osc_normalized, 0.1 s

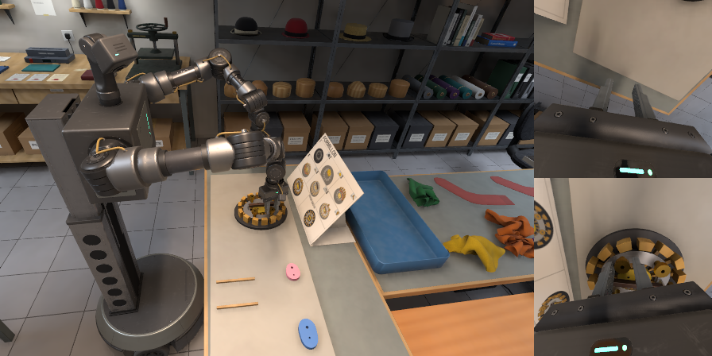R 579 -128 75, 0 0 -100, -94 -33 0, 32. L 569 180 126, 0 0 -100, -99 -17 0, 35. Base. Camera 328 -964 904, 20 77 -61, 98 -20 7

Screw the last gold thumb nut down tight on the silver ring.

[0.000, 0.000, 0.000, -0.001, 0.001, 0.354, 0.40, 0.000, 0.000, 0.000, 0.000, 0.000, 0.000, 0.36, 0.000, 0.000, 0.000]
